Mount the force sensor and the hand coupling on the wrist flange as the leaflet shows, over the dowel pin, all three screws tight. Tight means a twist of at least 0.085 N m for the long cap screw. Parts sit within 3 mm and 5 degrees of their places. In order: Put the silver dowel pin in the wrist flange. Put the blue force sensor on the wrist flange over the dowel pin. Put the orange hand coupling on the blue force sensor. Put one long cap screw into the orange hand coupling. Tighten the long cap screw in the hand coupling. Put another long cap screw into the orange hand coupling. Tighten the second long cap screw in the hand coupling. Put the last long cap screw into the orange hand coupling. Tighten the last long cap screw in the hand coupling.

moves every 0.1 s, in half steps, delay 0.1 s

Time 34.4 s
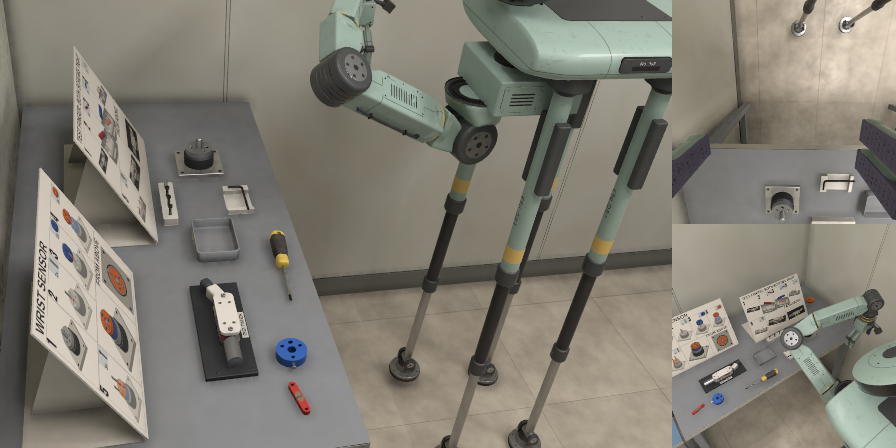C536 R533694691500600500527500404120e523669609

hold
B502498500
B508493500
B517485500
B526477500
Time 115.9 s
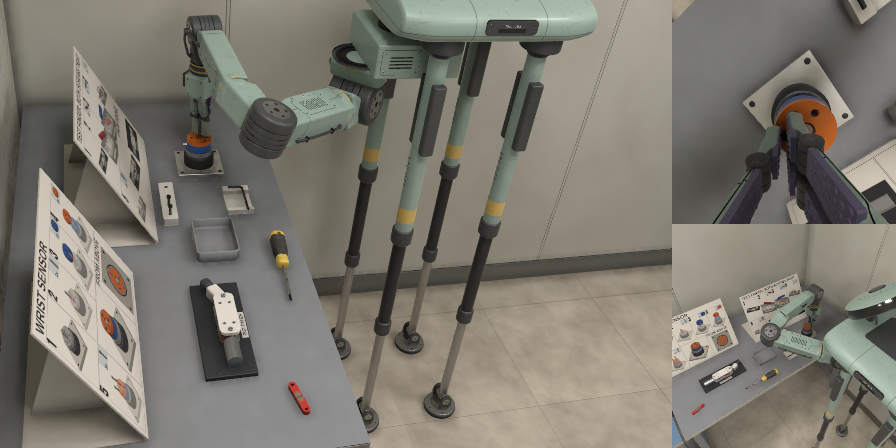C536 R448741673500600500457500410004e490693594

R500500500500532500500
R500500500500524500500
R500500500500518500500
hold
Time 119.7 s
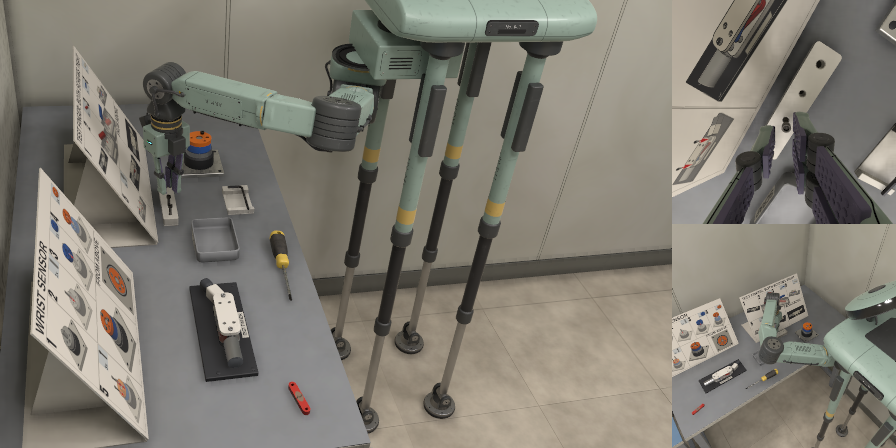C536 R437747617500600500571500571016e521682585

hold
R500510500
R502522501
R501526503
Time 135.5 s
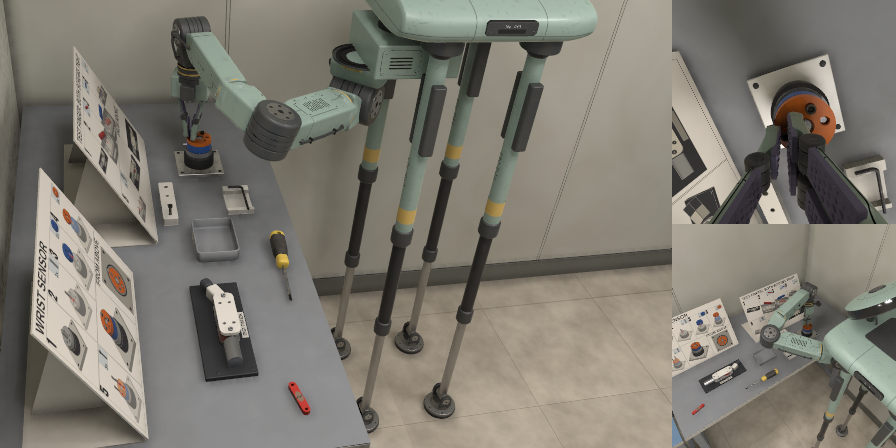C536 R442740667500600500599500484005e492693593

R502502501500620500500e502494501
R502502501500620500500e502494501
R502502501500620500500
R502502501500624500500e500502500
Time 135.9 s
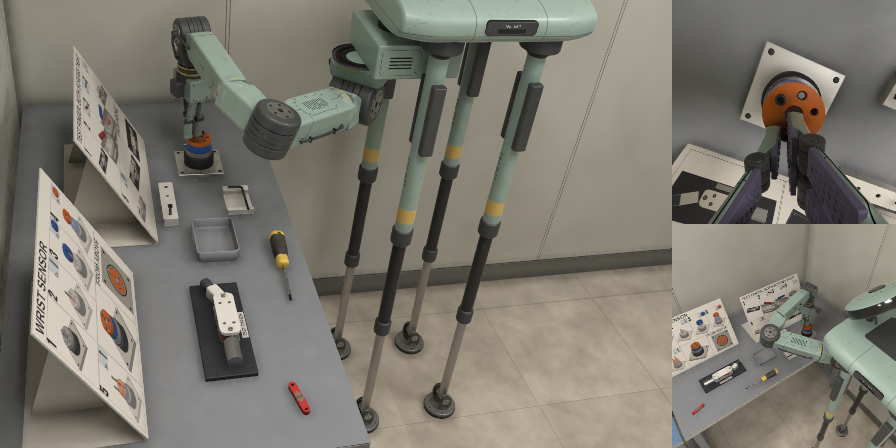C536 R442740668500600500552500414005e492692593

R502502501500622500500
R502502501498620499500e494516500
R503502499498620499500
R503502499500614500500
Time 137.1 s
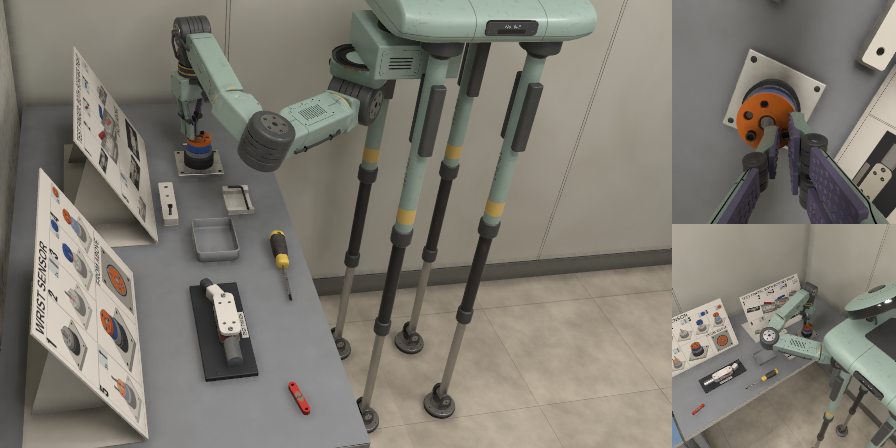C536 R442739667500600500423500436011e490699593

R499500502500418500500
R500500500500392500500
R500500500500378500500
R498500499500374500500
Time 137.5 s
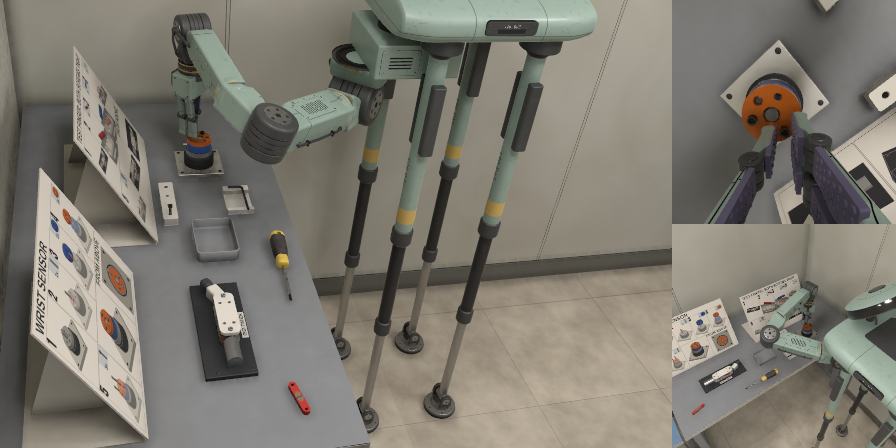C536 R442739667500600500466500406013e491694593

R498500499500376500500e515450505
R500500500502378501500
R500498500502376501500
R500500500500376500500
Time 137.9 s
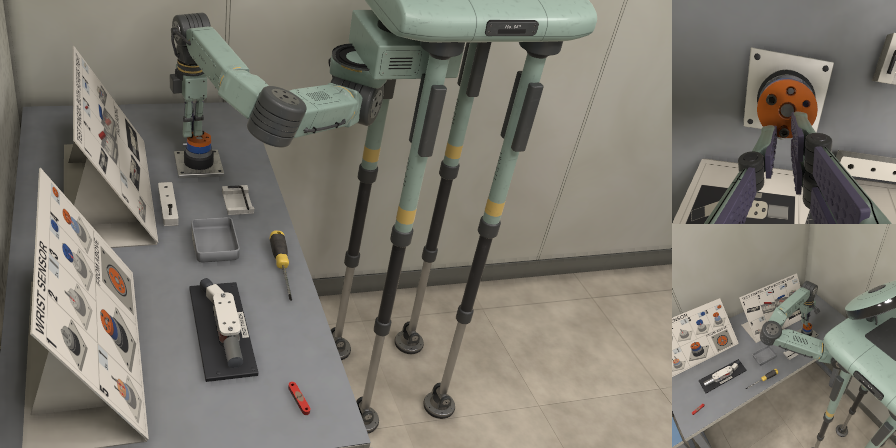C536 R442739667500600500551500414013e494684594

R500500500500376500500e507480505
R501500498500378500500e506490502
R499500497500376500500e501506496
R499498497500378500500e502496501
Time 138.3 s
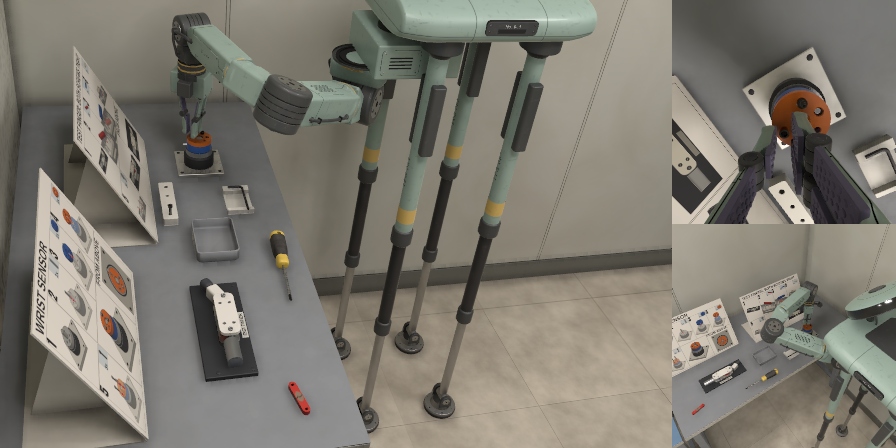C536 R442739667500600500599500485013e496679595

R500500500499376502500e499506497
R500500500499376502500e504492499
R502500501500376500500e498504499
R500500500500378500500e499506497
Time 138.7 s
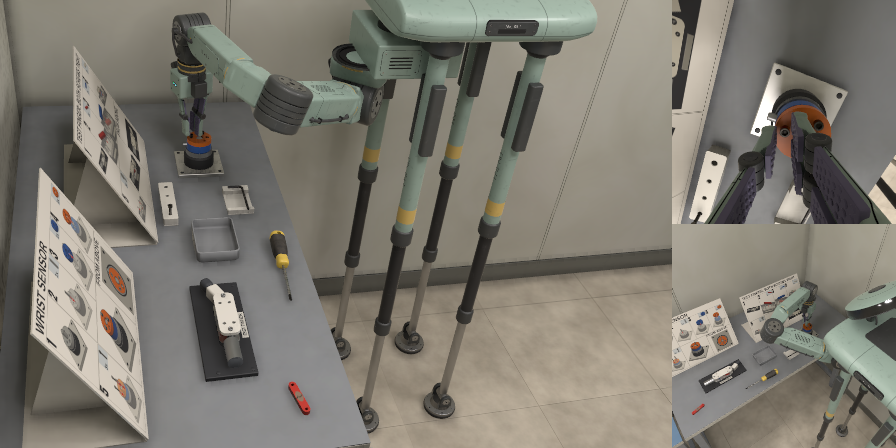C536 R442739667500600500574500567013e497679595

R500500500500376500500e497512497
R500500500500376500500e500500500
R502500501500376500500e503500497
R500500500500376500500e504492499
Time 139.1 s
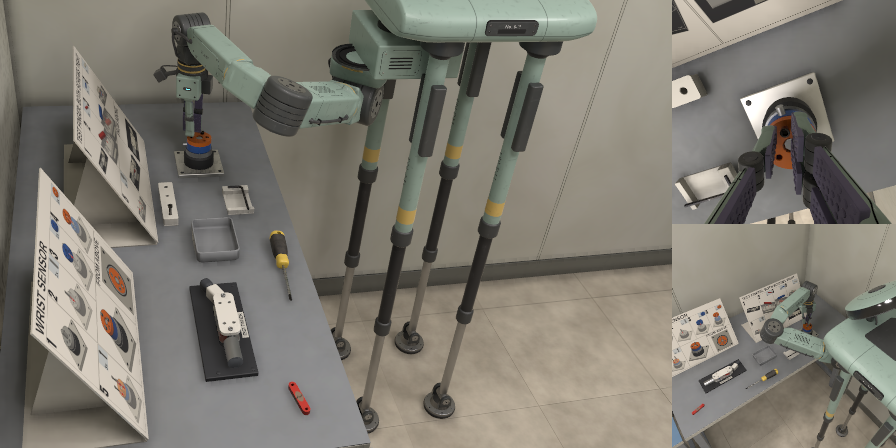C536 R442738667500600500497500600013e496680595

R500500500500376500500e500500500
R500502500500380500500e502496501
R502508501500402500500e499508497
R503514499500428500500e498516495
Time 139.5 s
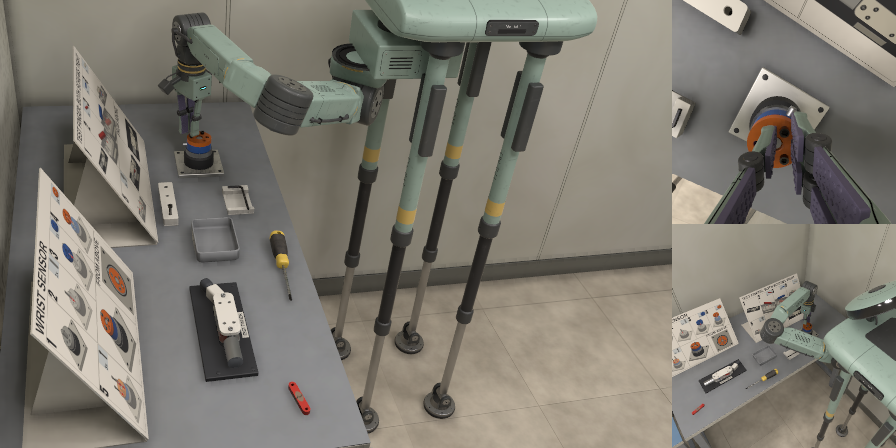C536 R442739667500600500422500563013e497679595

R502512501500462500500
hold
hold
hold
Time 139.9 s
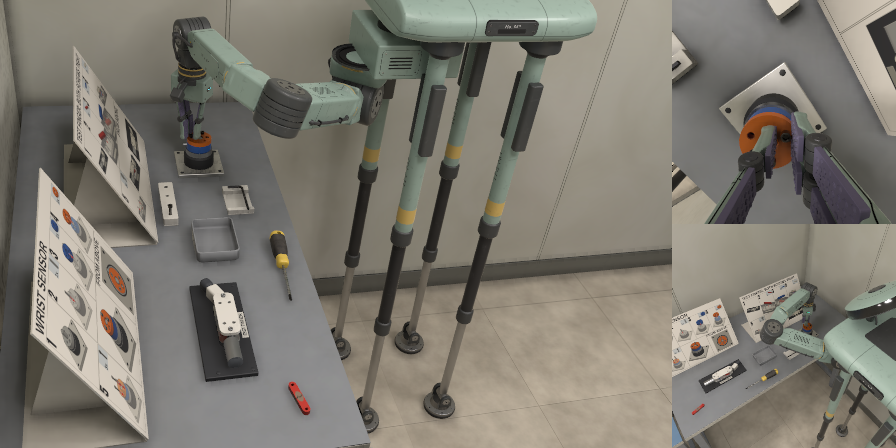C536 R443741667500600500406500533013e496681594

R500500500500500500494
hold
hold
hold
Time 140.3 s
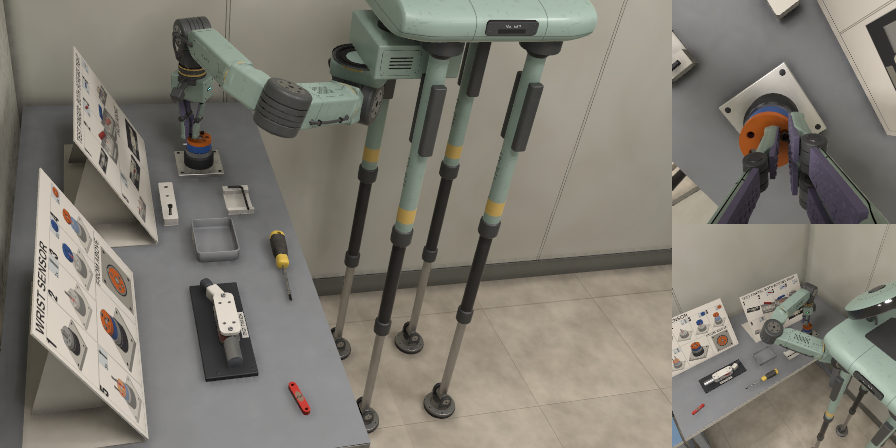C536 R443741667500600500406500533006e496681594

R500500500500510500500
R501500498500550500500
R501500498500592500500
R499500497500618500500
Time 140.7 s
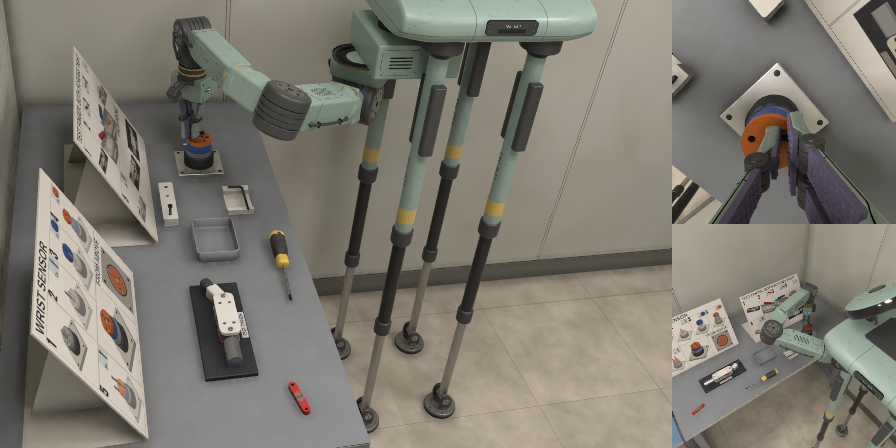C536 R443741667500600500415500553006e496682594

R498500499500624500500e483552494
R498500499500624500500
R498502499500626500500
R498502499500624500500e498506499
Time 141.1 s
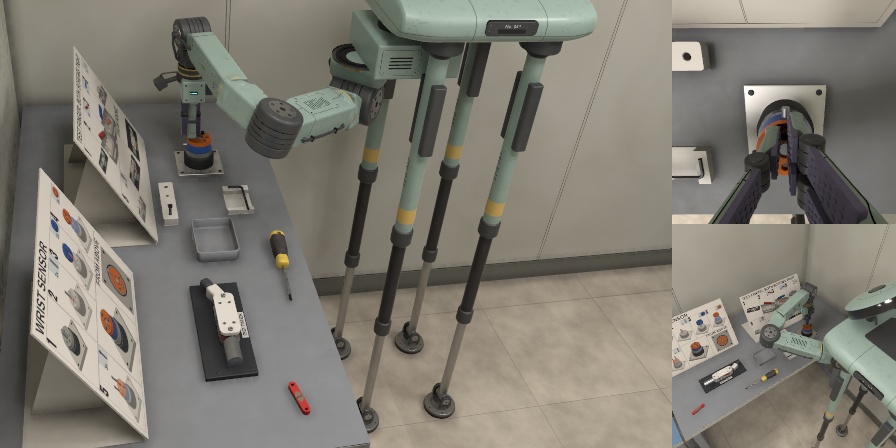C536 R442741667500600500486500599006e493691593

R498502499500624500500
R498502499500622500500e500500500
R498502499500624500500e499498502
R499502502500624500500
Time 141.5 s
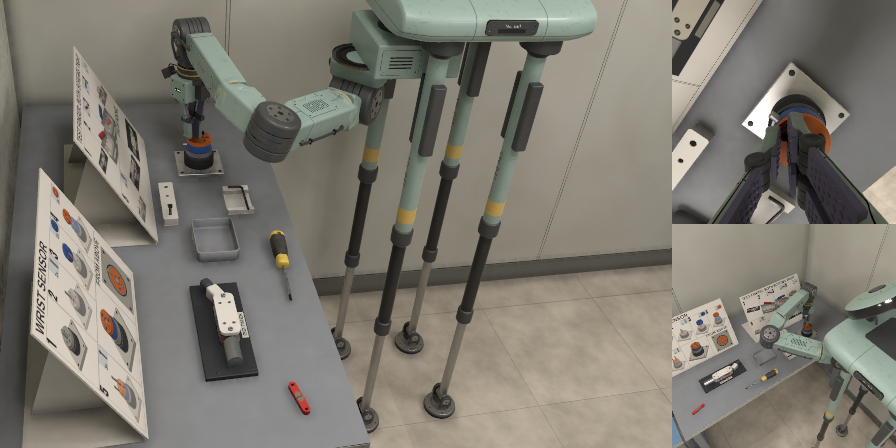C536 R442741667500600500567500574006e492694593

R499502502500622500500e499494502
R499502502500622500500
R499502502500622500500e496510501
R499502502500624500500e500498500
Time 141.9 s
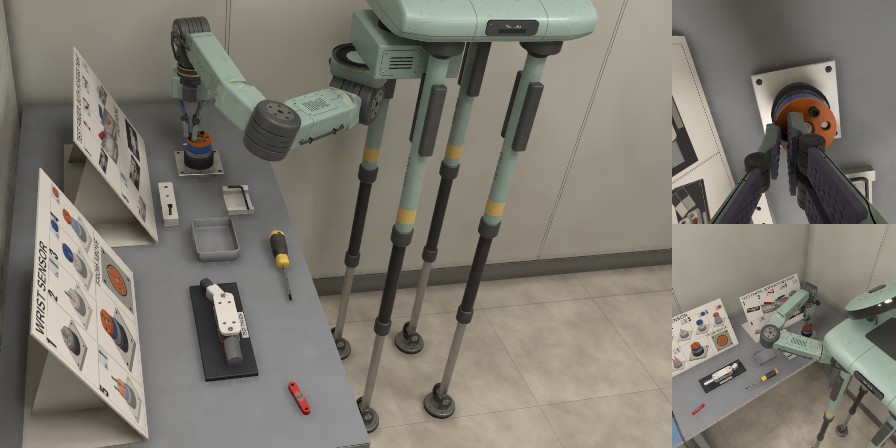C536 R442741667500600500600500496005e492693593

R501502503500622500500
R502502501500624500500e500500500
R502502501500626500500e502496501
R502502501500624500500
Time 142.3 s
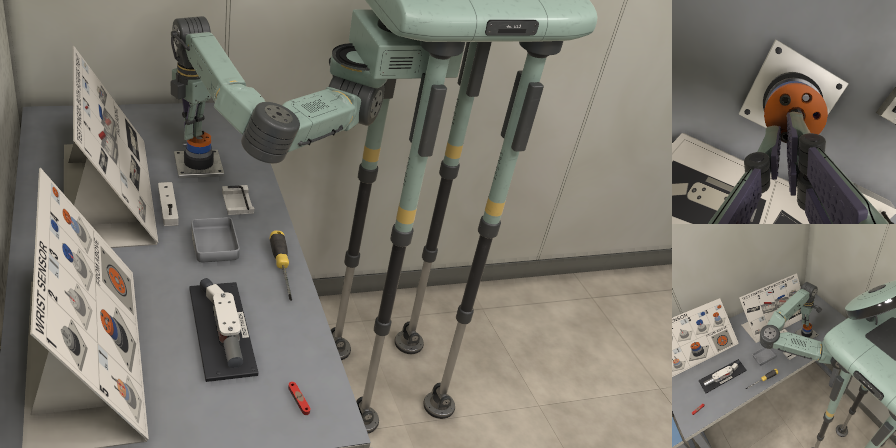C536 R442741668500600500561500421005e491694593

R502502501500622500500e502494501
R502502501500620500500
R502502501500624500500e496512501
R503502499500624500500
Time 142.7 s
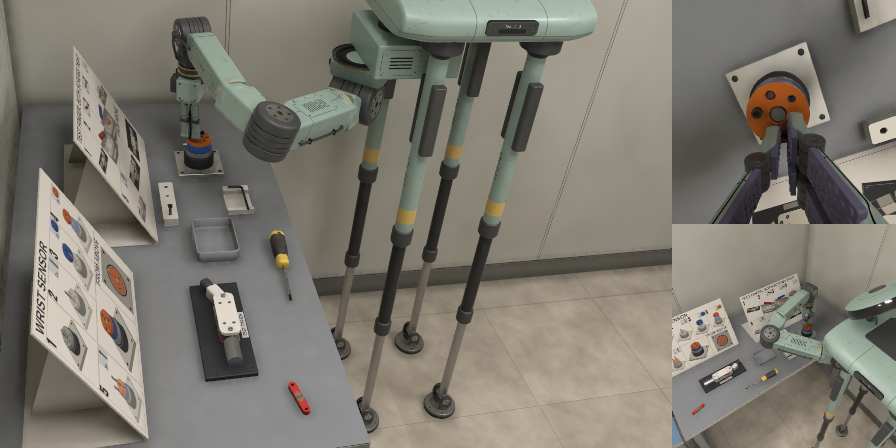C536 R442741668500600500478500402005e492694593

R503502499500614500500
R501500498500574500500
R500500500500530500500
hold
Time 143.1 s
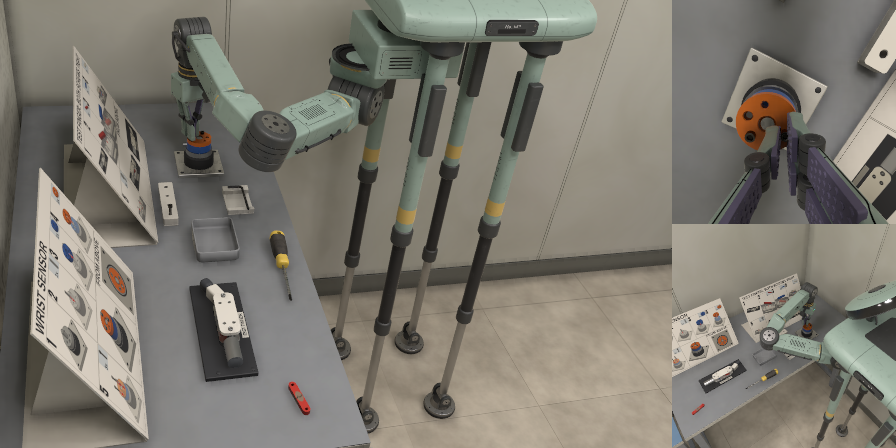C536 R443741667500600500423500436005e490699593

hold
R500492500500500500507
R498486499500496500500
R498486499500476500500
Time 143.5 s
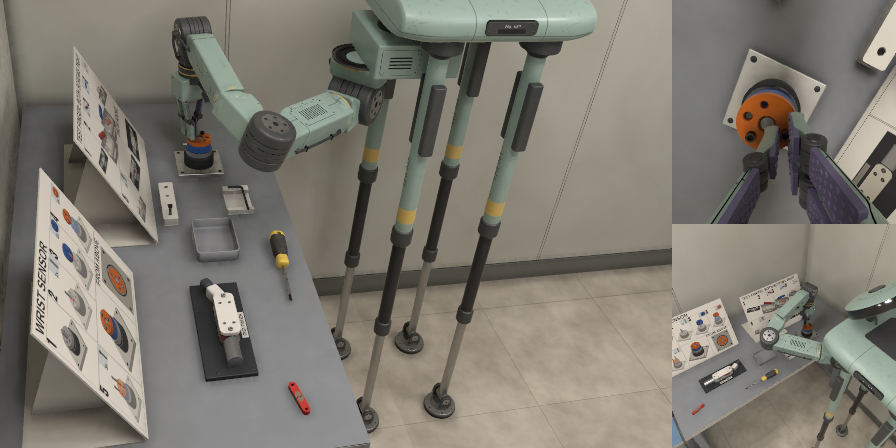C536 R442740667500600500423500436011e490699593

R500494500500450500500
R500500500500418500500
R500500500500392500500
R500500500500380500500
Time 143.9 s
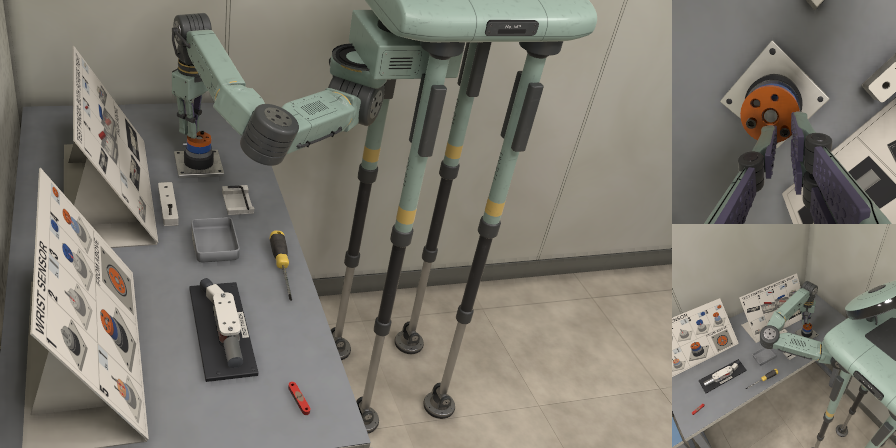C536 R442739667500600500456500410013e491696593

R500500500500376500500
R500500500500376500500
R498500499500376500500
R498498499502378501500
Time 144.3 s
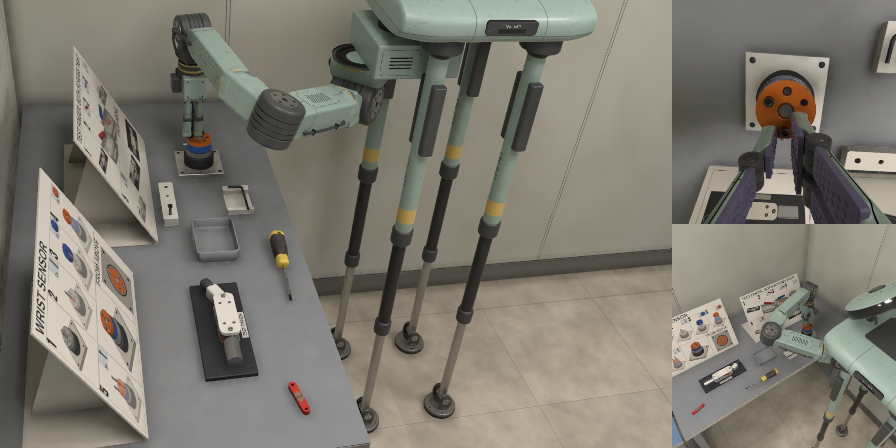C536 R442739667500600499542499409013e494687594

R501500498502378501500
R501500498500378500500e509478503
R500500500500376500500e505484504
R500500500500374500500e498504499
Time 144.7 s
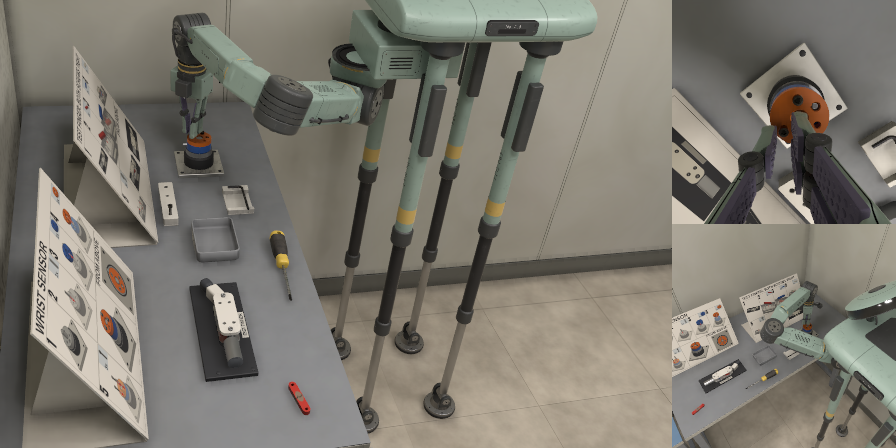C536 R442739667500600500596500473013e496679595

R501500498500376500500
R500500500502376501500e501506498
R500500500500376500500e503496499
R500500500500376500500e499506497
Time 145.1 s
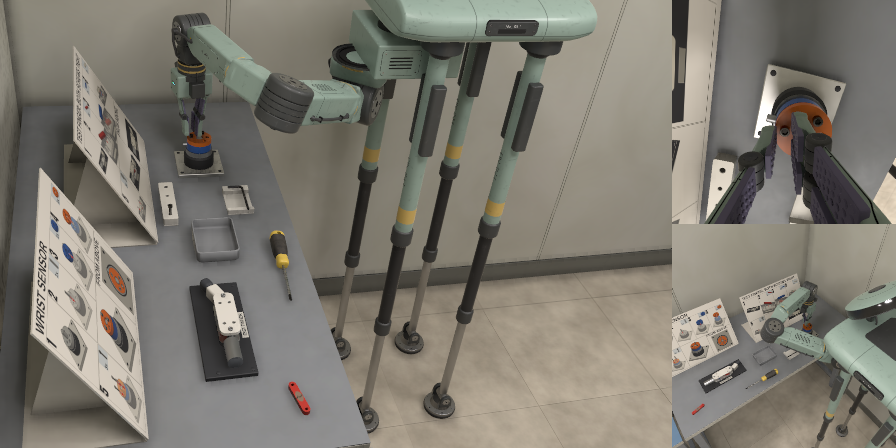C536 R442739667500600500582500557013e497678595

R501500498500378500500e500502500
R500500500500378500500e499510497
R500500500500376500500e500500500
R500500500500376500500e497502501
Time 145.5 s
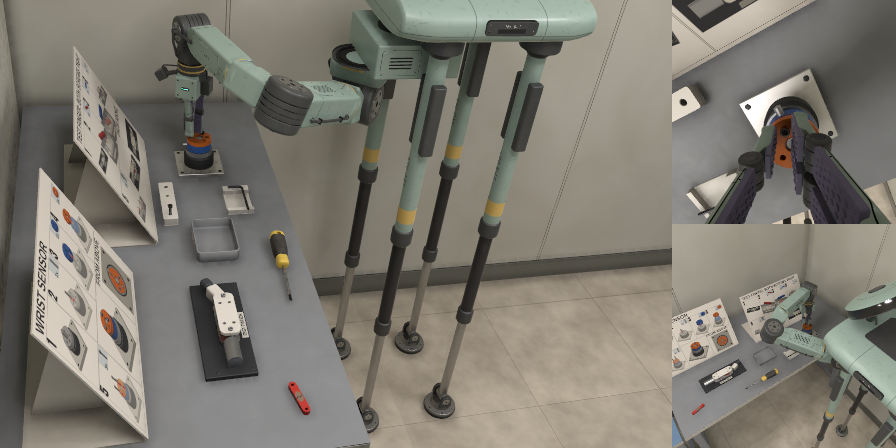C536 R442739667500600500510500600013e497679595

R502500501500374500500e502496501
R502500501500376500500e500502500
R500502500500380500500e502494501
R500508500500402500500e499506497
